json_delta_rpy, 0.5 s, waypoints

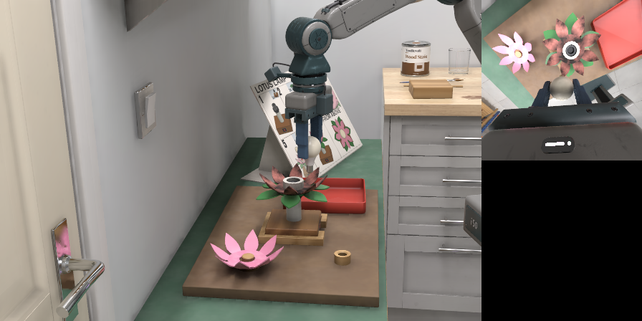R 553 -15 226, 0 0 -100, -65 -76 0, 43. Camera 821 1275 634, -9 -95 -31, -99 11 -4

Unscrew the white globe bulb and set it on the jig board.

{"arm": {"position": {"x": -37.3, "y": 90.9, "z": -16.7}, "rotation": {"roll": -0.1, "pitch": -0.2, "yaw": -57.8}, "grip": 0.34}}
